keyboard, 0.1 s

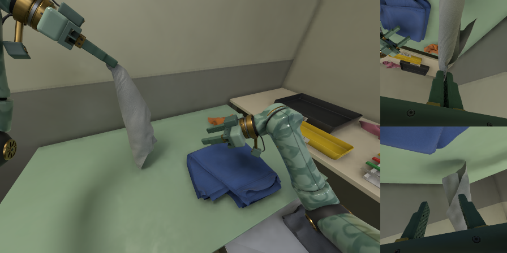R 63 299 330, -79 53 31, -37 0 -93, 51. L -212 72 376, 58 71 39, -55 0 83, 3. Base. Head -8 38. Camera 1294, 0 62 79, 100 0 0

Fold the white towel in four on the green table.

-
